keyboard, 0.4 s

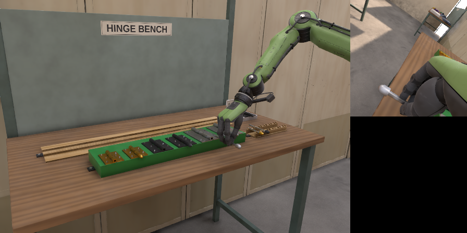R 194 359 895, -5 99 -9, -84 -9 -54, 3, tips 15 38 125, 24 56 126, 6 56 125, -10 43 56. Base. Camera 431, 1 29 96, 100 -2 0

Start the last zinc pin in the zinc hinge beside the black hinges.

> a1 f8 i2 q1 l3 x3
